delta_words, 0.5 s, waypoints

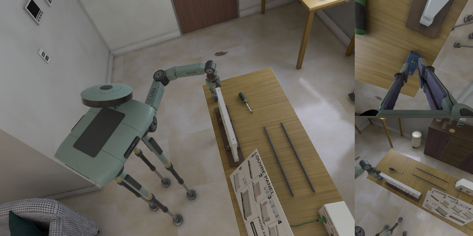R -57 1280 1115, -1 100 0, -88 -1 -48, 21. Base. Camera 2170, -21 79 58, 97 26 0

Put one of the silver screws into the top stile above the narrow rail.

R right 1 down 19 B500500500
